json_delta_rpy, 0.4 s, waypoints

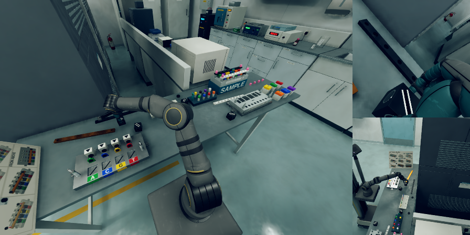R 602 205 68, 0 -1 -100, 100 4 0, 22, tips 13 15 105, 13 62 105, 6 36 58. Base. Camera 12 123 584, 62 -32 -72, -45 -89 0

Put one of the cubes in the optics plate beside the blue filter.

{"arm": {"position": {"x": -22.4, "y": 10.7, "z": 88.2}, "rotation": {"roll": -0.1, "pitch": 0.0, "yaw": 19.1}, "grip": 0.09, "thumb": {"thumb_x": 0.9, "thumb_y": 17.4, "thumb_z": -3.8}, "index": {"index_x": 2.1, "index_y": -18.0, "index_z": -4.2}, "middle": {"middle_x": 0.0, "middle_y": 0.0, "middle_z": -4.5}}, "base": {"forward": 0.0, "left": -0.2, "turn_left": 0.0}}
